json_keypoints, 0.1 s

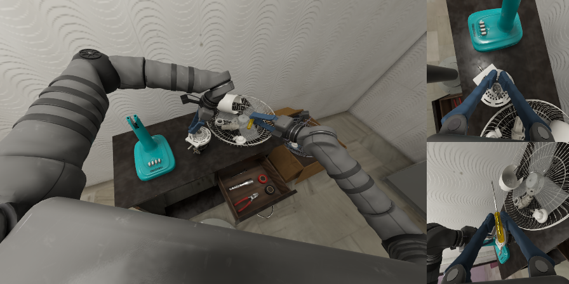R 549 -92 509, 65 68 -35, 5 -49 -87, 13. L 495 174 447, -11 46 -88, 97 23 0, 5. Camera 92 12 942, 57 9 -81, 16 -99 0
{"right": {"points": [471.7, -173.8, 550.2, 548.6, -84.1, 523.1, 550.3, -100.6, 494.0]}, "left": {"points": [507.7, 118.7, 552.5, 506.9, 176.8, 446.8, 482.2, 171.1, 446.8]}}

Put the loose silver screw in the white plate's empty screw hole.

{"right": {"points": [494.3, -126.8, 559.6, 589.0, -52.4, 556.9, 589.0, -55.9, 537.2]}, "left": {"points": [507.8, 119.0, 552.5, 506.0, 176.7, 446.7, 483.4, 171.4, 446.7]}}
